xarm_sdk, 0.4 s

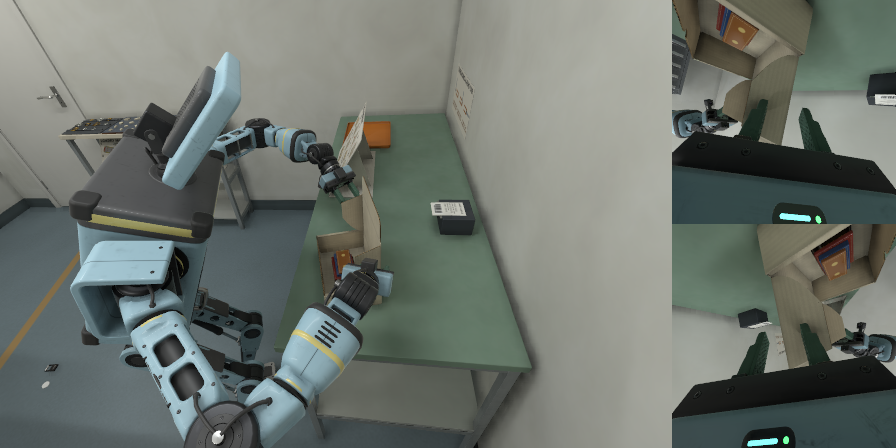R 549 -182 184, 41 74 -54, -87 49 1, 45. L 559 115 183, 35 -77 -54, 91 41 -1, 45. Base. Camera 397 -709 802, 9 76 -64, 98 -19 -8
right.set_servo_cartesian([549.4, -181.7, 184.3, 179.4, 57.6, -120.0])
right.set_gripper_position(346)
left.set_servo_cartesian([558.8, 115.0, 182.9, -179.2, 57.5, 115.1])
left.set_gripper_position(347)
base.move(0.0, 0.0, 0.0)

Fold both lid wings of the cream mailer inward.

right.set_servo_cartesian([557.1, -165.1, 183.6, 179.9, 60.9, -102.4])
right.set_gripper_position(348)
left.set_servo_cartesian([565.9, 99.4, 182.5, -179.1, 61.2, 98.2])
left.set_gripper_position(348)
base.move(0.1, 0.1, 0.0)
